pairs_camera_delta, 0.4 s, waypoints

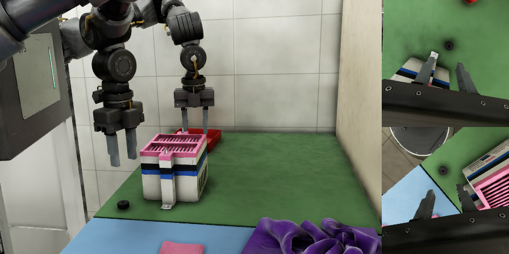R -152 69 872, 5 96 26, 56 -25 79, 44. L 14 9 1106, 4 96 26, 100 -4 -4, 44. Base. Camera 419, -5 -96 -27

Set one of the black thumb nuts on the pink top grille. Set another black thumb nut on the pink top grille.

R: position x=-10 y=+60 z=+22 rotation rx=-1.5 ry=-33.1 rz=-8.7 | L: position x=+11 y=+48 z=+24 rotation rx=-0.1 ry=-6.2 rz=-2.0
